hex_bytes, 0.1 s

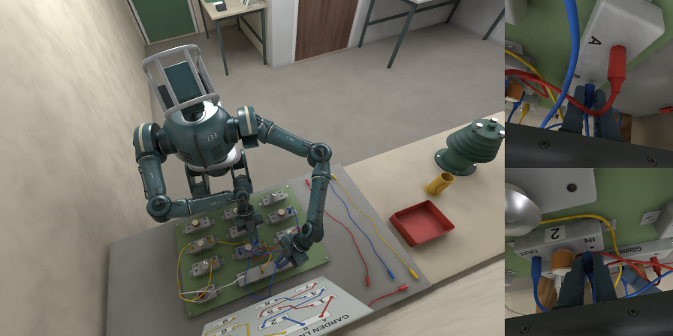R -70 933 309, 21 75 -63, 94 2 33, 12. L 24 938 219, -57 76 -31, 48 0 -88, 12. Base. Camera 1005, -7 80 59, 100 9 0

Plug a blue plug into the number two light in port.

802801804800800800FF8800800800800800800FFF800800800
